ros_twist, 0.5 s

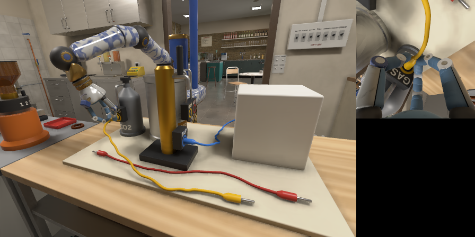R 596 28 898, -33 24 -91, 4 -96 -27, 7, tips 0 -18 145, 6 5 142, -3 8 141. Base. Camera 1047 530 1114, -85 -39 -34, -41 91 -4

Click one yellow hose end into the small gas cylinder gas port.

twist: {linear: {x: 0.020, y: 0.001, z: 0.000}, angular: {x: 0.00, y: 0.00, z: 0.00}}
gripper: {position: 0.043}
thumb: {thumb_x: 0.000, thumb_y: 0.000, thumb_z: 0.000}
index: {index_x: 0.000, index_y: 0.000, index_z: 0.000}
middle: {middle_x: 0.000, middle_y: 0.000, middle_z: 0.000}
cmd_vel: {linear: {x: -0.001, y: 0.000}, angular: {z: 0.000}}
